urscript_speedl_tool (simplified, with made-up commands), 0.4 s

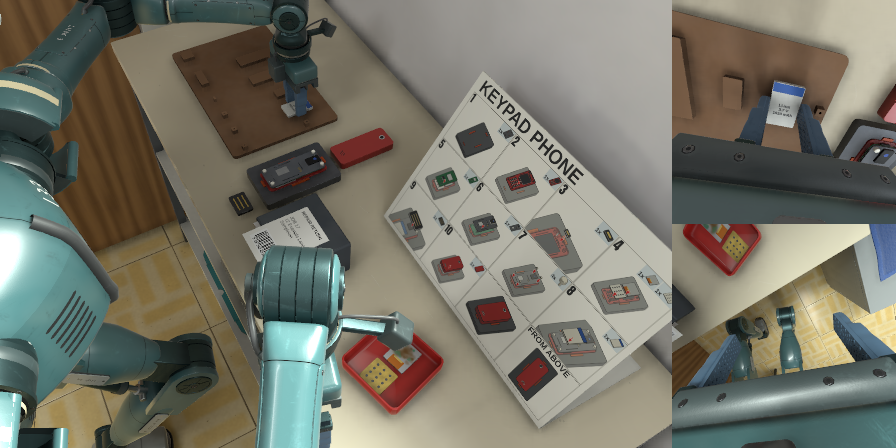R -27 621 248, 0 100 0, 21 0 -98, 110. L -76 809 904, 0 100 1, 48 1 -88, 34. Base. Camera 841, 0 80 60, 100 0 0

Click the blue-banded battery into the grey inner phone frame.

right: speedl(in_tool([0.000, 0.000, 0.000, 0.00, 0.00, 0.00]), a=5)
right: rq_move(0)
left: speedl(in_tool([-0.001, 0.002, -0.010, 0.00, 0.00, 0.00]), a=5)
left: rq_move(209)
set_base([0.000, 0.000, 0.000])
